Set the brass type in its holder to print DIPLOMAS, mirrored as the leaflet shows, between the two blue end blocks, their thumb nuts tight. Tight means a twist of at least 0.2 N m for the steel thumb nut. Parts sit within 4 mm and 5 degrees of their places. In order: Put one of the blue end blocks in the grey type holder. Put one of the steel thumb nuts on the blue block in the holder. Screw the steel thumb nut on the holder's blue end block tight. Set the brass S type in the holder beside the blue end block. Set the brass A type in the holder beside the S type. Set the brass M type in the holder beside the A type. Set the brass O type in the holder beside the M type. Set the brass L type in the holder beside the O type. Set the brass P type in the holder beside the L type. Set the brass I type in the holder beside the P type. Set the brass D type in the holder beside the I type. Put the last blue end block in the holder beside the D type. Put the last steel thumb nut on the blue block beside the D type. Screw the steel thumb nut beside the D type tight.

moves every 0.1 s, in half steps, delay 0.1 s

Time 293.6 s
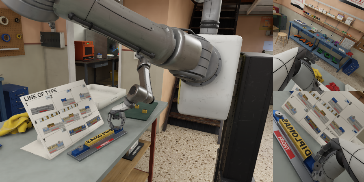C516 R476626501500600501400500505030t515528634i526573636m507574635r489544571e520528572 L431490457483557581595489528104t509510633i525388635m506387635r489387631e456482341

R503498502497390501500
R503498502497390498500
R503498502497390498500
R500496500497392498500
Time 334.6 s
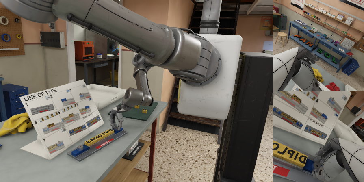C516 R477627501500600500432500574020t515532634i527567635m506569635r489546560e512543562 L431491457483557581595489528104t509510633i525388635m506387635r489387631e456482341

Rt500500499i499501500m500501500
Rt499496500i500505500m500505500r500500501
Rt499495500i499506500m500505500r500498505
Ri499506500r500499506
Rt500499500i499502500m501500500r500499506
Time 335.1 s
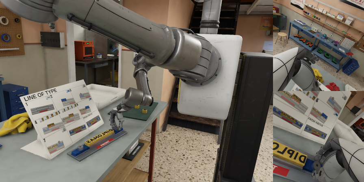C516 R477627501500600500432500574030t515527634i526574635m506574635r489545564e512543562 L431491457483557581595489528104t509510633i525388635m506387635r489387631e456482341

R503500499500488500500r500499506
R503502499500468500500e506478513
R502500501500454500500r500499503
R502498501499448502500e517462526
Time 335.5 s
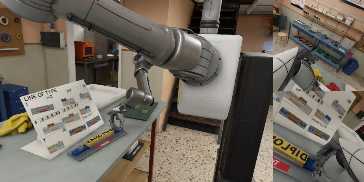C516 R477627501501600500419500559030t515528634i526574635m507574635r489543570e514540564 L431491457483557581595489528104t509510633i525388635m506387635r489387631e456482341

R503496502499458502500r500500501
hold
R502498501500494500500
hold
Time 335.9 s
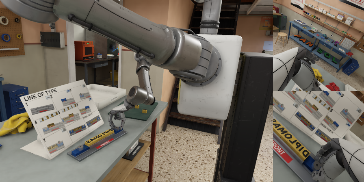C516 R477627501500600500410500543030t515528634i526574635m507574635r489543571e516536567 L431490457483557581595489528104t509510633i525388635m506387635r489387631e456482341

hold
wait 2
Rt500503500i500497500m500496500
Rt501507500i500494500m500493500
Rt502509500i500491500m500495500
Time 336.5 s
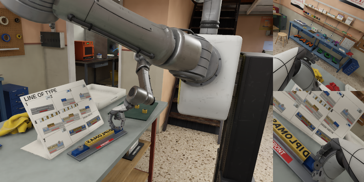C516 R477627501500600500410500543026t515529634i526572635m507571635r489543571e516536567 L431491457483557581595489528104t509510633i525388635m506387635r489387631e456482341

Rt501504500i499495500m500499500
Rt500501500i499500500m500498499
Rt501513496i498495498m499492497r500500499
Rt503526490i498488495m499486494r500500497
Rt504535485i498483494m499482492
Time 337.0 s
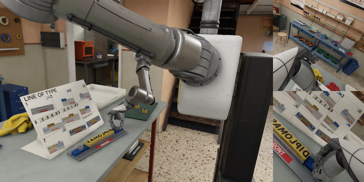C516 R477627501500600500410500543019t516533634i525568635m507569635r489544571e516536567 L431491457483557581595489528104t509510633i525388635m506387635r489387631e456482341

R502498501500506500500t504533485r500500497
R502496501500516500500t503533486m499482492r500500497
R502498501500530500500t503533486r500500497
R502498501500542500500t503533486r500500497e484524479
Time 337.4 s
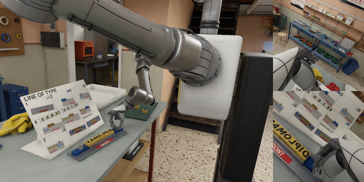C516 R477627501500600500413500550017t516534634i527566635m507568635r489544567e515538566 L431491457483557581595489528104t509510633i525388635m506387635r489387631e456482341

R502498501500544500500t503533485r500501497
R502498501500536500500t503533485r500501497
R502496501500524500500t503533485r500501497
R503498502502512501500t503533486
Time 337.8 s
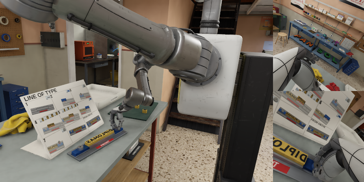C516 R477627501500600499430501571016t516534634i527565635m507568635r489545563e513543562 L431491456483557581595489528104t509510633i525388635m506387635r489387631e456482341

R503498502t503533486i496487495r500501498
R503498502500502500500t503533486
Rt503533486r500502499
Rt501517495i498493498m499491497r500501500
Rt500500499i501500500m500499500r500499501
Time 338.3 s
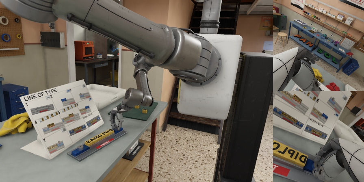C516 R477627501500600500432500573016t516534634i527565635m507568636r489547560e512544562 L431491456483557581595489528104t509510633i525388635m506387635r489387631e456482341

Rt500499500m500501500
Ri500501500
Rt500501500i499501500m500501500
Rt500500499i499501500m500501500
Rt499496500i499505500m500505500
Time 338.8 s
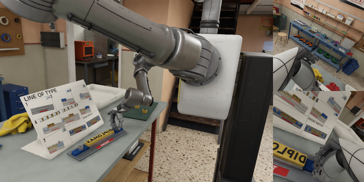C516 R477627501500600500432500574021t515531634i528568635m507570636r489545561e513544562 L431491457483557581595489528104t509510633i525388635m506387635r489387631e456482341

Rt499495500i499507500r500499505
Ri499507499m500503499r500499506
Rt500499500i499503500r500499506
Ri499500500r500499505
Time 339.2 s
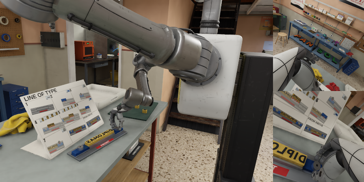C516 R477627501500600500432500574031t515527634i526575635m507574635r489544567e513544562 L431491457483557581595489528104t509510633i525388635m506387635r489387631e456482341

Rr500500504
hold
hold
R502490501t499496500i500504500m500504500e496488500
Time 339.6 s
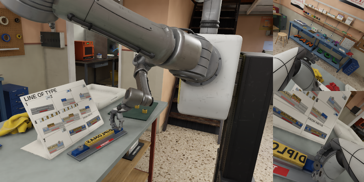C516 R477627501500600500432500574031t515527634i526574635m507574635r489544571e513544562 L431491457483557581595489528104t509510633i525388635m506387635r489387631e456482341

R502480501t499492500i500508500m500508500
R503464502501498503500t498490500i500511500m500510500
R503452506502494504500t498489500i500511500m500511500
R506442517502484508500t498489500i500511500m500511500e516452528
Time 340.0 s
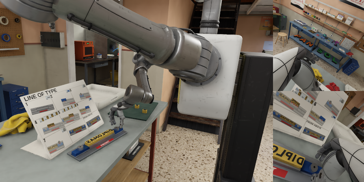C516 R477620502499600500431499572052t513517634i526585635m507585635r489544571e513539564 L431491457483557581595489528104t509510633i525388635m506387635r489387631e456482341

R508440530505474515500t498489500i500511501m500511501e531446539
R511444545510464519500t498490499i500510500m500510500e554442554
R511450557513456521500t499493500e575444559
R514456564516448521500e595438564
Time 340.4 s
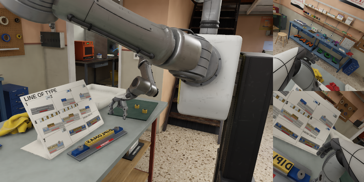C516 R478608511485599505416485553077t511504634i526598635m507598635r489544571e523527574 L431490457483557581595489528104t509510633i525388635m506387635r489387631e456482341

R515460566520446518500
R514462568520446514500e628442558
R513466570522444510500e637442546
R514468572524444507500e643444536
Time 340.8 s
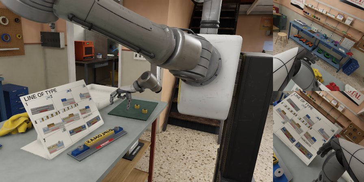C516 R479600525472595511405471513079t511503634i526599635m507599635r489544571e548515586 L431491457483557581595489528104t509510633i525388635m506387635r489387631e456483341

R512470571524444502500e631446520
R510476566522450499500e605446510
R509482556518458497500
R507488541514470496500
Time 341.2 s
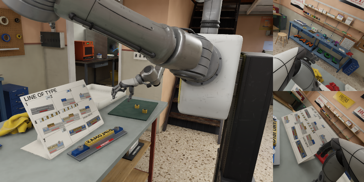C516 R481595539467593516408471474079t511503634i526599635m507599635r489544571e570504589 L431490457483557581595489528104t509510633i525388635m506387635r489387631e456482341

R504494525509480496500
R501496510
hold
hold
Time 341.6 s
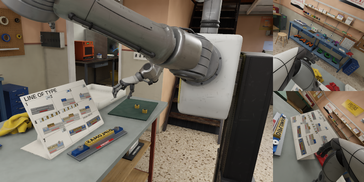C516 R481594542467593516410474465079t511503634i526599635m507599635r489544571e574502589 L431491457483557581595489528104t509510633i525388635m506387635r489387631e456482341

hold
hold
hold
hold
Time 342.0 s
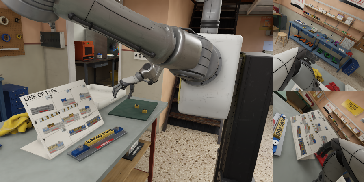C516 R481594542467593516410474465079t511503634i526599635m507599635r489544571e574502589 L431490457483557581595489528104t509510633i525388635m506387635r489387631e456482341

hold
hold
hold
hold
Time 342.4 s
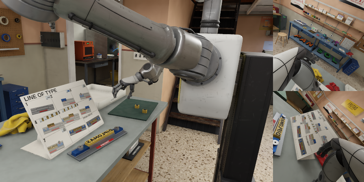C516 R481594542467593516410474465079t511503634i526599635m507599635r489544571e574502589 L431491457483557581595489528104t509510633i525388635m506387635r489387631e456482341

done
